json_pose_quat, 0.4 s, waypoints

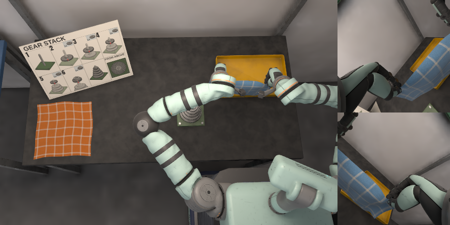R 494 -45 312, 2 -1 -100, 99 -11 2, 0, tips 9 34 102, 19 38 104, 4 48 103. L 515 146 312, 2 0 -100, -99 10 -2, 1, tips 12 -29 103, 18 -37 104, 4 -49 103. Base. Camera 78 368 1399, 27 -2 -96, -3 -100 2
{"right": {"position": [0.494, -0.045, 0.312], "rotation": [0.010, 0.744, 0.668, 0.005], "gripper": 0.000, "thumb": [0.009, 0.034, 0.102], "index": [0.019, 0.038, 0.104], "middle": [0.004, 0.048, 0.103]}, "left": {"position": [0.515, 0.146, 0.312], "rotation": [0.007, -0.671, 0.742, -0.005], "gripper": 0.001, "thumb": [0.012, -0.029, 0.103], "index": [0.018, -0.037, 0.104], "middle": [0.004, -0.049, 0.103]}, "base": [0.000, 0.000, 0.000]}

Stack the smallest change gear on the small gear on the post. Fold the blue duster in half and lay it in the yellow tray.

{"right": {"position": [0.495, -0.048, 0.312], "rotation": [0.009, 0.744, 0.668, 0.005], "thumb": [0.014, 0.043, 0.099], "index": [0.016, 0.029, 0.099]}, "left": {"position": [0.516, 0.143, 0.312], "rotation": [0.008, -0.671, 0.742, -0.004], "gripper": 0.000, "thumb": [0.014, -0.041, 0.099], "index": [0.016, -0.029, 0.100]}}
